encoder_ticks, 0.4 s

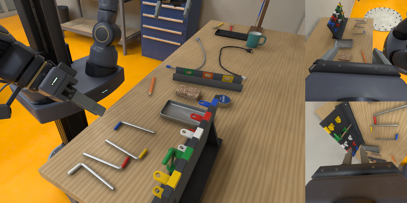R joints 10 12 4 96 25 45 64, 538 -206 1086, 51 53 -68, -85 15 -51, 24. L joints 25 -7 -10 98 36 90 64, 356 298 1158, 33 -74 -58, -94 -30 -15, 110. Torso joints 481. Camera 850 -385 1378, -51 60 -62, 75 66 2
2164,2181,2093,3139,2334,2564,2772,24,2330,1969,1939,3160,2453,3070,2780,110,481

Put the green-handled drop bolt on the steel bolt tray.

2139,2344,2112,2993,2282,2462,2635,24,2330,1968,1939,3160,2453,3070,2781,110,481
